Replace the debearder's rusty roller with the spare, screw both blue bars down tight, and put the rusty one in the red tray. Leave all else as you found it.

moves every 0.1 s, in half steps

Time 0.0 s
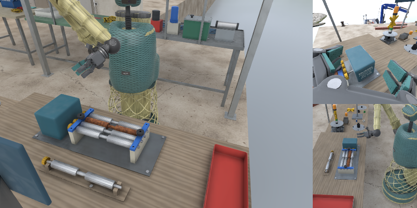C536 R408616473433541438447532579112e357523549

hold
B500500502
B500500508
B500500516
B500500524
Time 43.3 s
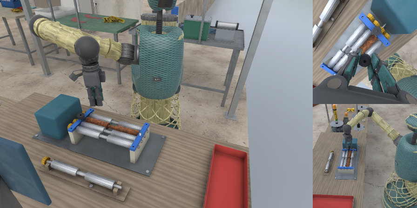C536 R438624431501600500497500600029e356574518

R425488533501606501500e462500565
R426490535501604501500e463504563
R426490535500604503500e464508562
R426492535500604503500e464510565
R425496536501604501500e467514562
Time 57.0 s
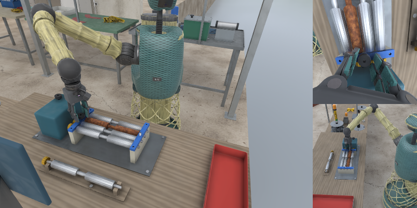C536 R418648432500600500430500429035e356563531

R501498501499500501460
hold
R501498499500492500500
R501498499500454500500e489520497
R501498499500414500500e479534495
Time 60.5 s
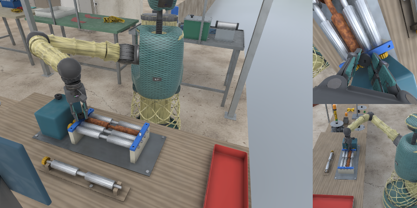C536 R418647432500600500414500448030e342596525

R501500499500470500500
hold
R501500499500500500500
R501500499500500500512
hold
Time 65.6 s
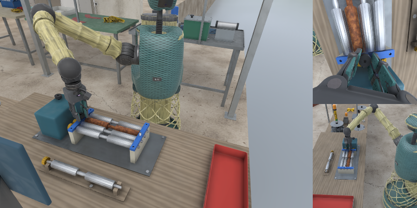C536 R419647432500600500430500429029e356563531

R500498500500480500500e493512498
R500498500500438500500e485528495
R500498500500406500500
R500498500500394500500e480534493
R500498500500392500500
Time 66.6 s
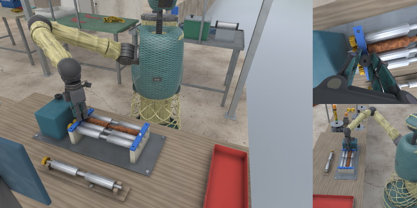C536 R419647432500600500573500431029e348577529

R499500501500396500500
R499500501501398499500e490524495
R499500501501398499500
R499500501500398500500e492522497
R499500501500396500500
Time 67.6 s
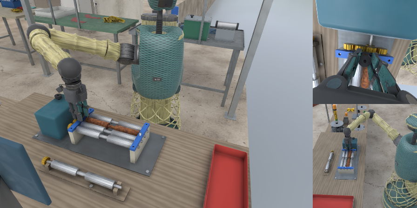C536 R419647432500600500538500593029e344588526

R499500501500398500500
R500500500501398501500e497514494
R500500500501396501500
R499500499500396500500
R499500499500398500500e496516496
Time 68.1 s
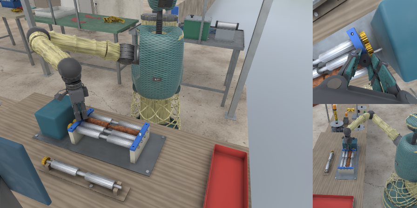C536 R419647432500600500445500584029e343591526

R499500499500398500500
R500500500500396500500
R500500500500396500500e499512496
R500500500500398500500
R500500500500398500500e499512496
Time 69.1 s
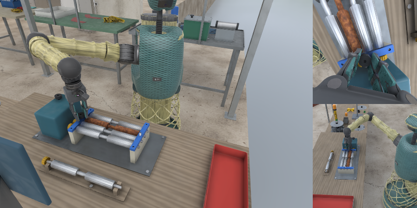C536 R418647432500600500418500442029e342598524

R501500499500500500513
hold
hold
hold
hold
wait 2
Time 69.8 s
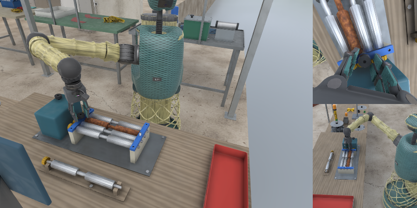C536 R418647432500600500419500442042e342598524

R501498501500528500500
R501498501500570500500
R501500501500594500500
R501500501500602500500e503492500
R500498500501602501500
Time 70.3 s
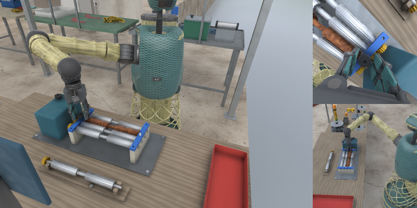C536 R418647432500600500400500501042e342595525

R500500500501602501500
R503498500499602501500e503488503
R503498500499604501500
R500500500500604500500
R500498500500602500500e503490503
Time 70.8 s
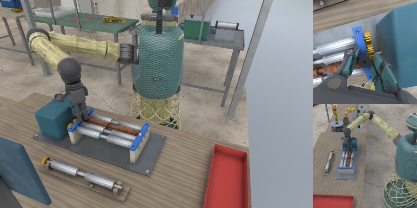C536 R418647432500600500444500583042e344591525

R501498501500602500500
R501500501500602500500
R503498500501602501500e504486502
R503498500500602503500
R500500500499602501500
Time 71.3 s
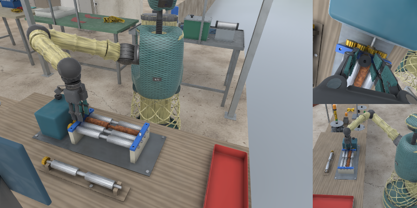C536 R418647432500600501536500593042e345588526

R500498500500604500500e504486504
R501498501500604500500
R501500499500602500500e506484503
R503498500500602500500
R501498501500602500500e506484503
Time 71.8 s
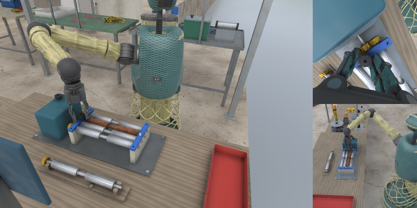C536 R419647432501600500597499523042e346583527

R500498500499602501500
R500500500501602501500e507484502
R501498501501602501500
R501500501500602500500e510478505
R500498500499604501500e508478506
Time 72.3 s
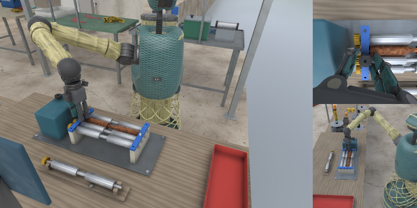C536 R418647432500600500574500433042e348577528

R500498500499602501500
R501500499500602500500e513474505
R503498500500604500500
R501498501500606500500e513474505
R501496501499606501500
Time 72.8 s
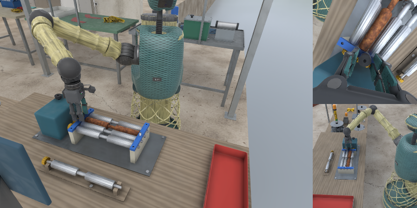C536 R418647432500600500486500401042e352570530

R500500500499606501500e518468505
R501498499500590500500
R500498500500550500500
R500498500
hold
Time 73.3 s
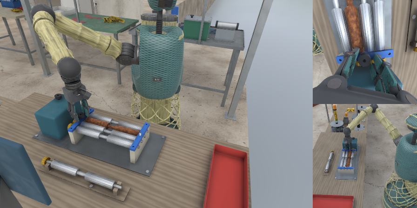C536 R418647432500600500431500428042e355564531

R503500500500500500500
hold
hold
R500500500500500500460
R500500500500500500460
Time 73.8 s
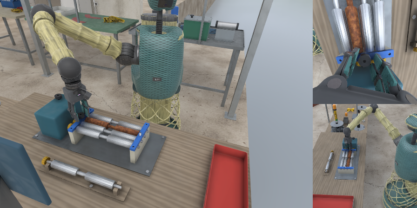C536 R418647432500600500431500428041e355564531

R500500500500500500460
hold
R499498499500482500500e493510498
R499498499500442500500e485526495
R500498500500408500500
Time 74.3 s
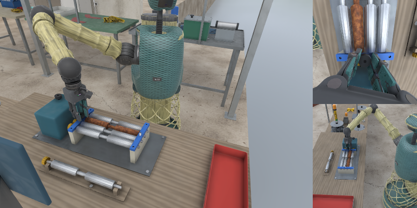C536 R419647432500600500446500416029e354566530

R500498500500394500500e482534495
R500498500500392500500
R500500500500394500500e483532494
R500500500500396500500
R500500500501396499500e486528497
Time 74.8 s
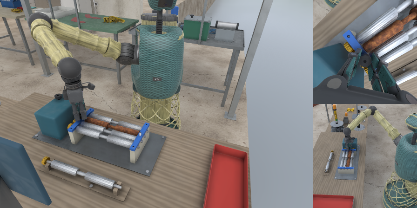C536 R419647432500600500540500409029e349574529

R500500500500396500500
R500500500500396500500e489528494
R500500500500398500500
R500500500501398499500e490524495
R500500500501398499500
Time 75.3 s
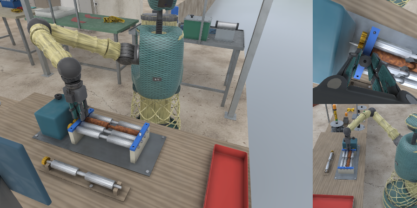C536 R419647432500600500598500482029e347581528

R500500500500398500500e493520495
R500500500500396500500
R500500500500396500500e493520495
R500500500500398500500
R500500500501398499500e496516496
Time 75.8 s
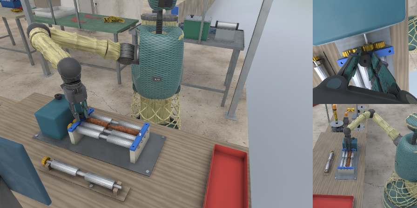C536 R419647432500600500571500570029e345586527

R500500500500396500500
R500500500500398500500e495520494
R500500500500398500500
R500500500501398499500
R500500500501396501500e497516494
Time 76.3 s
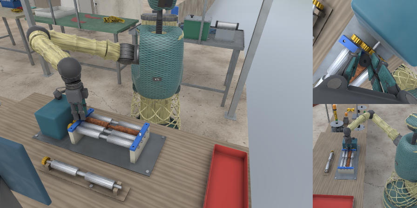C536 R419647432500600500483500598029e344590526

R500500500500396500500
R500500500501398499500
R500500500501398501500e497514494
R500500500500398500500
R500500500500398500500
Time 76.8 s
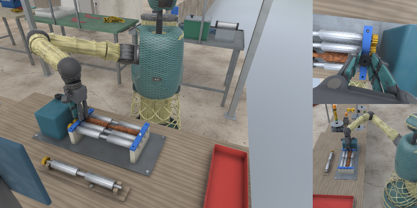C536 R419646432500600500409500542029e343594525

R500500500500396500500
R500500500500396500500e499512496
R500500500500398500500
R500500500500404500500e499512496
R500500500500440500500
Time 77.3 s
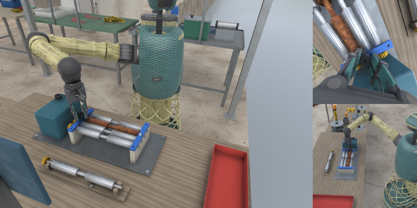C536 R418646432500600500413500450029e342597524

hold
hold
R500500500500500500500
hold
R500500500500500500513
hold
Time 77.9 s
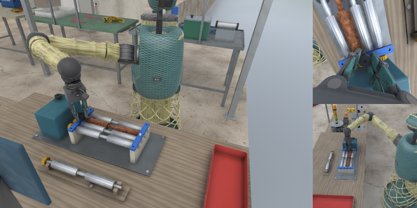C536 R418646432500600500418500442037e342597524

hold
hold
R503498500500506500500
R503498500501542501500
R503500500501580501500e501496499
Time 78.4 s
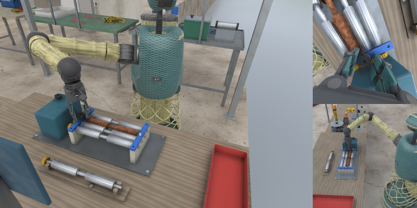C536 R418646432500600500408500461042e342596524

R503500500500598500500
R500500500500602500500
R500498500499602501500
R503498500499594501500e503488503
R501498501500558500500
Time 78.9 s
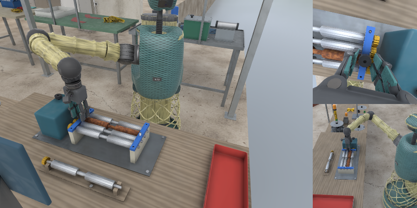C536 R419647432500600500412500547042e343593525

R500500500500522500500
hold
hold
R501498501
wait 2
R501498501
hold
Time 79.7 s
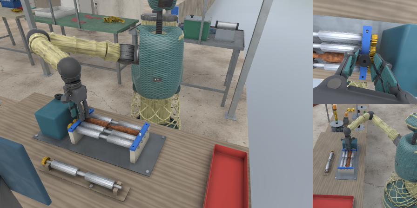C536 R418646432500600500414500551042e343593525

hold
hold
R503500500500500500460
R503500500500500500460
R501500501500500500460
hold
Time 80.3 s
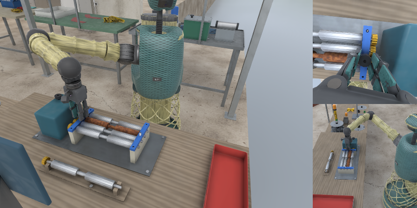C536 R419646432500600500414500551030e343593525

hold
hold
R500498500501476501500
R500498500500436500500e499510496
R501496501500410500500
R501496501500402500500e497514497
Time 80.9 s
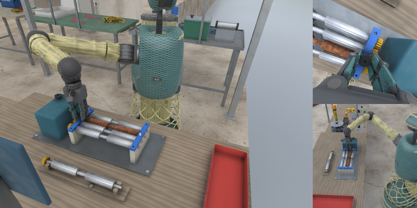C536 R418646432500600500401500513030e343594525

R501494501501400499500
R501494501501400499500
R501496501500422500500
R500498500500462500500
hold
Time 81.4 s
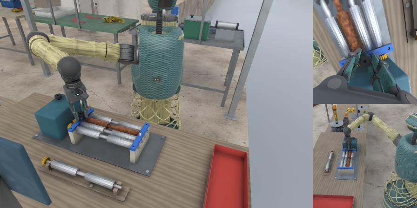C536 R418646432500600500417500444030e342596524

hold
hold
R501486501e500504497
R500468500
R487446501500504500500
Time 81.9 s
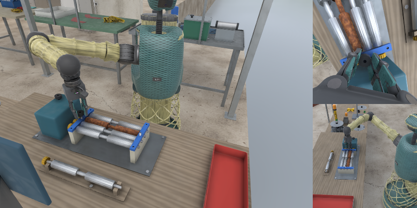C536 R418642432500600500417500444030e342596524

R473430503500510500500
R449428503499518501500
R425438504500524500500
R409454504501530501500e481510533
R404470504501532501500
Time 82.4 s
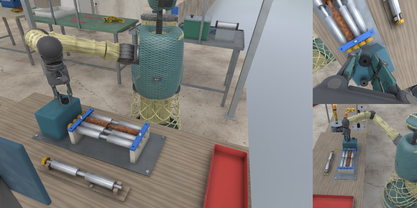C536 R402626433500600500408500460030e339594532

R401494504501532501500
R405514505500532503500
R428540504500524503500
R453556502500514503500
R479550500500508503500
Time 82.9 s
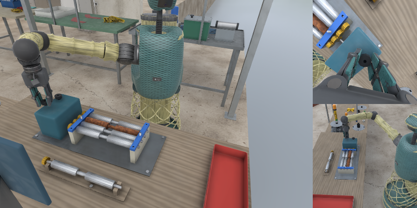C536 R380632434500600500402500483030e334601541

R494530503
R501512501
R503504500
hold
hold
R503500500500500500515
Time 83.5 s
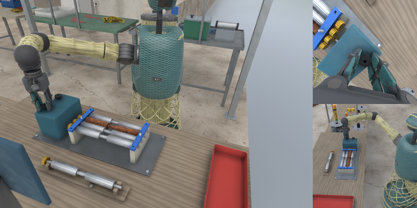C536 R379636434499600500401499484030e333602542

hold
hold
hold
hold
hold
R501480499e502500496
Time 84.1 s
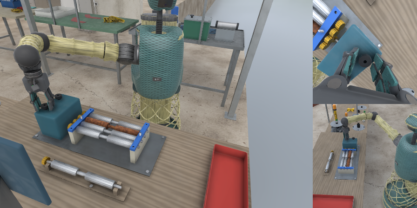C536 R380636434499600500401499484045e333603542

R506460500497500500500
R530450503487508504500
R555450507474518507500
R576464509463526510500
R586484511457530509500
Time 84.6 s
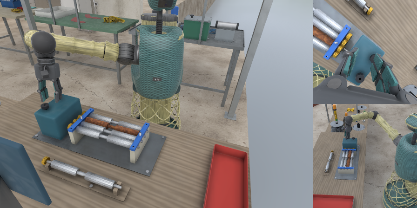C536 R392625435492597479400492500045e333600544

R591502511454530506500e495504513
R593510510452530503500e496510504
R591522511450528502500
R589532511452526501500
R572542510463520498500
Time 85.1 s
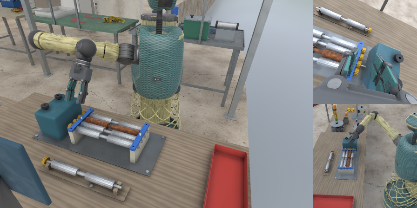C536 R416630438479579443404496529045e333600543

R549548507473512497500
R525532504
R507512502496502498500
hold
hold
hold
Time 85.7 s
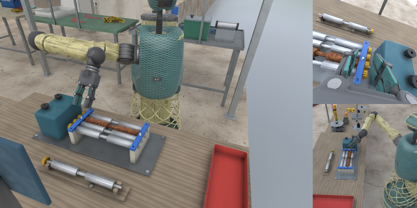C536 R421636439477574437406500534045e334600541

hold
hold
R501500499
hold
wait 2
R495510483500500500489
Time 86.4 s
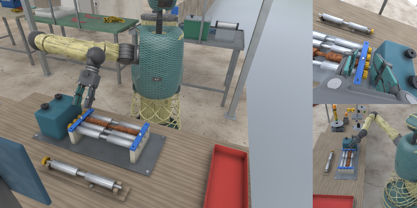C536 R421636439478574437406500533045e334600541

R489522464
R488534457500498500500
R490540466e501518486
R495544483
R497542494
